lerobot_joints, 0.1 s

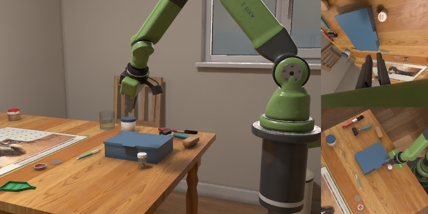R joints -51 33 110 -62 32 40, 363 303 942, 50 2 -87, -66 65 -37, 13. Camera -613 606 1142, 91 -38 -18, -39 -92 0
{"j1.pos": -50.7, "j2.pos": 32.6, "j3.pos": 109.7, "j4.pos": -62.4, "j5.pos": 31.9, "j6.pos": 39.9, "grip.pos": 13}

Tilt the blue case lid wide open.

{"j1.pos": -53.0, "j2.pos": 37.0, "j3.pos": 108.5, "j4.pos": -71.6, "j5.pos": 36.2, "j6.pos": 26.1, "grip.pos": 7}
